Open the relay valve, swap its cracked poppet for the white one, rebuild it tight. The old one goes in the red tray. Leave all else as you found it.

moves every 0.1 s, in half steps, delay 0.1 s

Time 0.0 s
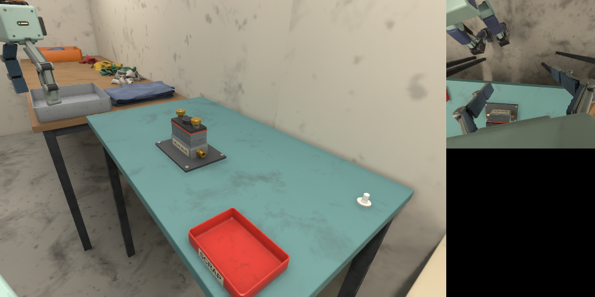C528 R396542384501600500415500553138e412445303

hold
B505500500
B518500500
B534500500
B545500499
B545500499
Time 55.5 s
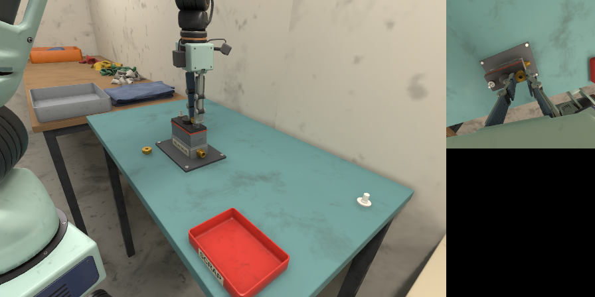C528 R482557407501600500572499431025e466455328

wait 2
R500500500500500500500
hold
R500500500500502500510
R500500500500508500500
R500500500500522500500
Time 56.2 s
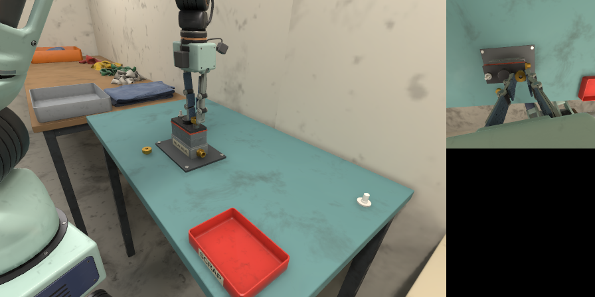C528 R482557407501600500574499433029e466455328

R500500500500556500500
R500500500500592500500
R500500500500608500500
R500500500500608500500
R500498500500608500500
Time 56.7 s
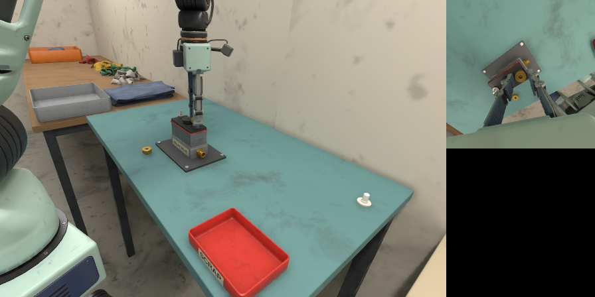C528 R482557407500600500512500401035e460453330

R500498500500610500500
R500500500500610500500
R500500500500608500500
R500500500500608500500
R500500500500610500500
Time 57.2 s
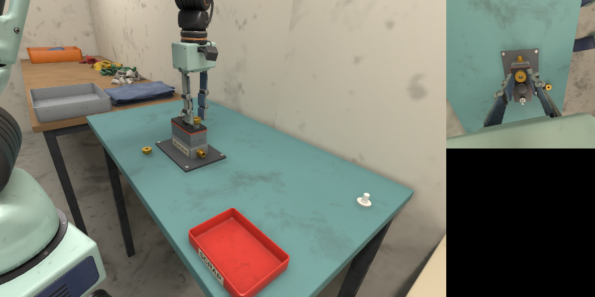C528 R482557407500600500420500439035e454451333

R500500500500610500500
R500500500500610500500e493498504
R500500500500610500500
R502502499500612500500
R498500501500610500500
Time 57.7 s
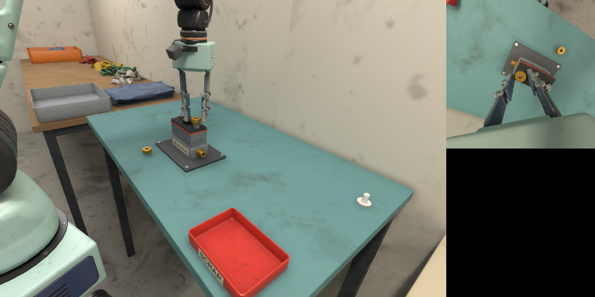C528 R482557407500600500408500538036e451451335

R498500501500610500500
R500500500500608500500
R500500500501610502500
R500500500500610500500
R500500500500610500500
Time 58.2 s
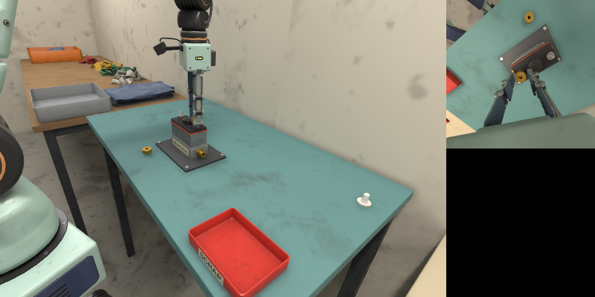C528 R482557407500600500487500599036e447450337

R500500500500610500500
R500500500500610500500
R500500500500610500500
R500500500500610500500
R500500500500610500500
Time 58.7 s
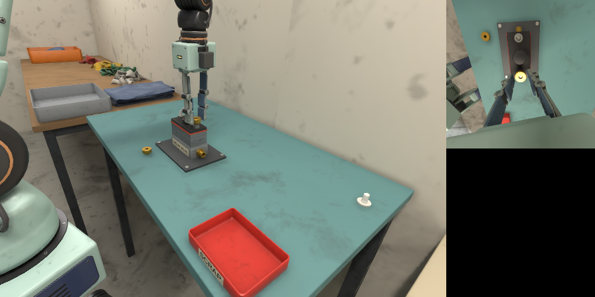C528 R482557407500600500579500561035e444450338

R500500500500600500500e496500500
R500500500500564500500
R502500499500524500500
hold
R500500500
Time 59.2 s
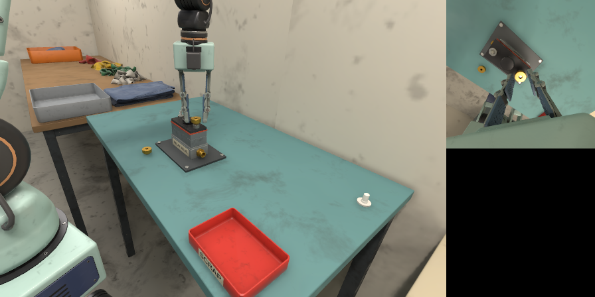C528 R482557407500600500600500505036e443450339

R500500500500498500486
R500500500500490500500
R500500500500478500500
R500500500500442500500
R500500500500408500500
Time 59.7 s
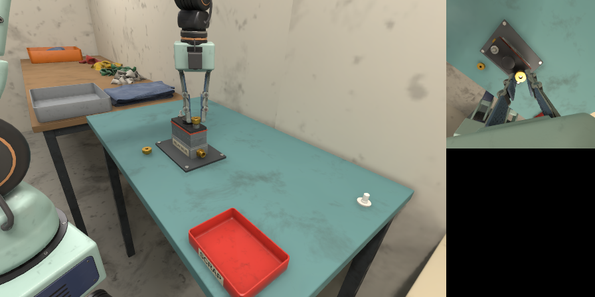C528 R482557407500600500593500537025e444450338

R500500500500394500495
R500500500500390500500
R500500500500390500500
R500500500500390500500
R500500500500390500500
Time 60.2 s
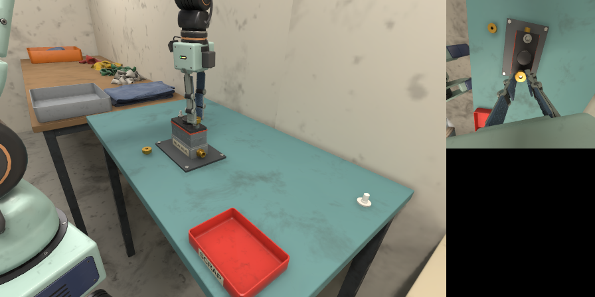C528 R482557407500600500526500597025e446450337

R500500500500390500500
R500500500500390500500
R500500500500390500500
R500500500500390500500
R500500500500390500500
